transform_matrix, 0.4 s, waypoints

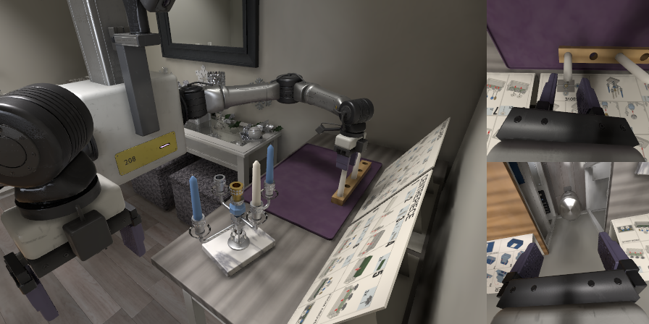R 500 -340 332, 0 0 -100, 0 100 0, 94. L 558 406 157, 0 0 -100, 17 99 0, 35. Base. Camera 779 -399 593, -55 68 -48, 79 62 -2
right matrix: -1.000 0.000 -0.001 0.500 0.000 1.000 0.001 -0.340 0.001 0.001 -1.000 0.332; gripper: 0.094
left matrix: -0.985 0.170 -0.001 0.558 0.170 0.985 -0.004 0.406 0.001 -0.004 -1.000 0.157; gripper: 0.035
base: 0.000 0.000 0.000

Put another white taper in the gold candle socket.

left matrix: -0.985 0.170 0.000 0.558 0.170 0.985 -0.004 0.405 0.000 -0.004 -1.000 0.107
